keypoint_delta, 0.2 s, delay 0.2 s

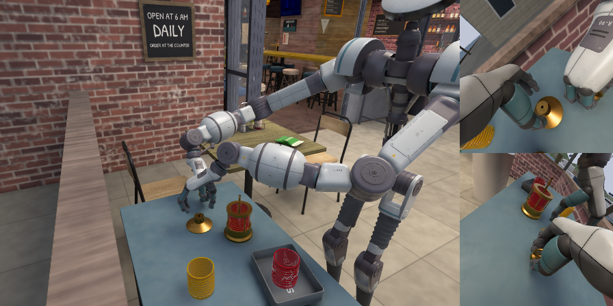R -105 651 1001, 0 100 -2, 34 -2 -94, 18, tips 21 38 153, 33 75 155, 9 77 154. L -107 605 860, 0 100 1, 98 0 21, 70, tips 21 -13 153, 34 -103 155, 9 -103 154. Camera 694, 1 41 91, 100 -2 0

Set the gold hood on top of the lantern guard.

R500500500505500486495500515t501512497i499493498m500494498 L500508499493500499505499502t500496500i500504500m500504500
